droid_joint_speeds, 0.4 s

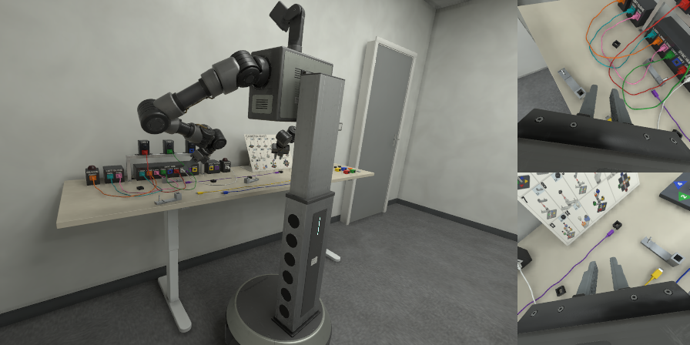R joints 9 43 -47 130 -39 -107 131, 385 -326 151, 56 -45 -70, -65 -76 -3, 24. L joints 44 50 -102 130 4 -106 127, 385 331 153, 55 45 -71, 65 -76 2, 24. Torso joints 900. Base. Camera -697 886 429, 70 -67 -23, -68 -73 6

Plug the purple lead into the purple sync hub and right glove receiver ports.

[0.00, 0.01, 0.00, 0.00, 0.00, 0.01, 0.00, 0.78, 0.00, 0.00, 0.00, 0.00, 0.00, 0.01, -0.01, 0.78, 0.000, 0.000, 0.000, 0.109]
